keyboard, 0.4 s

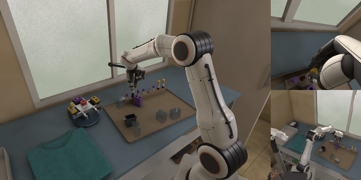R -11 577 1001, 2 100 6, 25 -6 97, 9, tips 22 51 176, 34 81 178, 8 82 178, -14 58 81, -31 59 73. Base. Camera 709, 1 52 85, 100 -1 0

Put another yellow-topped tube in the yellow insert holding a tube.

> a29 r74 s20 x9 thumb -1 1 0 index 0 -1 -1 middle 0 -1 0 ring -1 2 -1 little 0 1 -1
